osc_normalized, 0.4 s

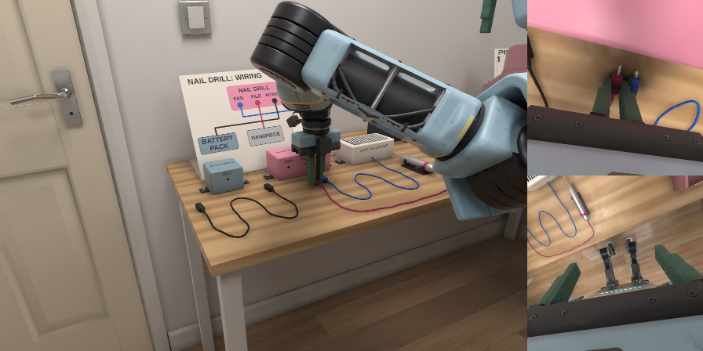R 430 -39 1129, 0 0 -100, 0 -100 0, 110. L 511 371 798, 0 1 -100, 18 -98 -1, 13. Base. Camera -227 654 1132, 91 -18 -38, -22 -97 -5

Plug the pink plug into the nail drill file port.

[0.000, 0.000, 0.000, 0.000, 0.000, 0.000, -1.00, 0.030, -0.112, 0.017, 0.000, 0.000, 0.000, 0.99, 0.000, 0.000, 0.000]
